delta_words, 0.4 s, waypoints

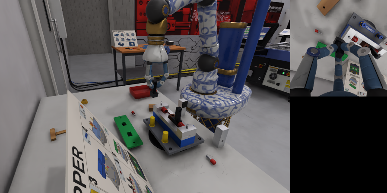R 39 216 562, 0 100 0, 42 -1 -91, 11, tips 0 -11 146, 13 7 147, -13 7 147. Base. Camera 394, 1 44 90, 100 -2 0

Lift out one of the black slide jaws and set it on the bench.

R left 27 down 84 away 35 tipaway 0 close 11t500503498i491497496m510497496 B500500500
